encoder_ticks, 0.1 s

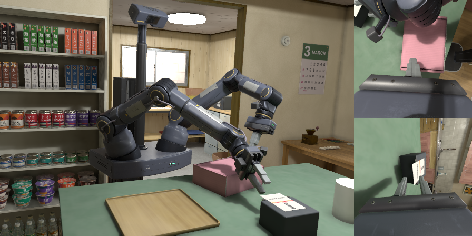R joints -21 69 3 61 -103 47 16, 766 -42 88, 84 -27 -46, 44 -14 89, 33. L joints 16 44 32 69 -15 71 -76, 580 136 144, 1 -47 -88, -100 -1 0, 0. Torso joints 512. Base. Camera 1290 -824 417, -77 62 -14, 63 78 4
1814,2828,2077,2742,874,2580,2226,33,2226,2548,2414,2828,1878,2855,1179,0,512,0,0,2048

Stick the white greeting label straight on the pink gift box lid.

1818,2834,2081,2719,885,2575,2204,33,2227,2548,2414,2827,1878,2854,1179,0,512,0,0,2048
